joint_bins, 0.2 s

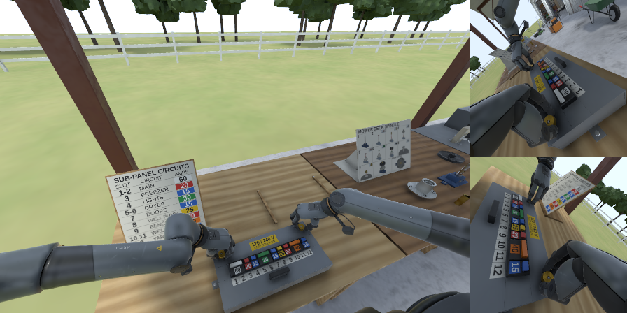R joints -21 83 -9 114 104 -38 -52, 400 -388 71, 0 1 -100, 61 79 0, 17, tips 17 30 123, 25 63 125, 6 64 125, -13 40 60. L joints 64 45 -96 116 58 -30 3, 396 -58 73, 1 0 -100, -1 100 0, 17, tips 17 -30 123, 25 -63 124, 6 -64 124, -13 -40 60. Torso joints 798. Base. Camera 133 -25 706, 76 -24 -61, -30 -95 0

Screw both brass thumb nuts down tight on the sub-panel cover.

116 143 119 143 88 167 197 6 128 128 128 128 128 128 128 128 128 128 129 127 155 119 120 114 220 131 27 6 128 128 128 128 127 128 128 128 128 128 127 127 128 128 128 128
